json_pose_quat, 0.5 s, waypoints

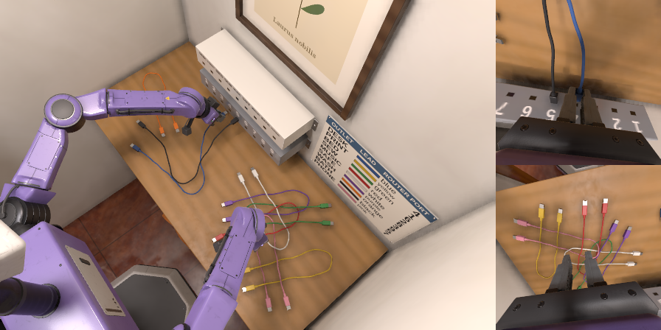R 520 -138 173, 11 0 -99, 0 100 0, 26. L 708 281 120, 50 1 -87, -1 100 0, 14. Base. Camera 355 -303 1220, 26 31 -91, 78 -63 1
{"right": {"position": [0.520, -0.138, 0.173], "rotation": [0.054, -0.002, 0.999, 0.001], "gripper": 0.026}, "left": {"position": [0.708, 0.281, 0.120], "rotation": [0.257, -0.004, 0.967, 0.003], "gripper": 0.014}, "base": [0.000, 0.000, 0.000]}

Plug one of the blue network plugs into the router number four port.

{"right": {"position": [0.519, -0.137, 0.173]}, "left": {"position": [0.714, 0.281, 0.120], "rotation": [0.258, -0.005, 0.966, 0.002], "gripper": 0.000}}
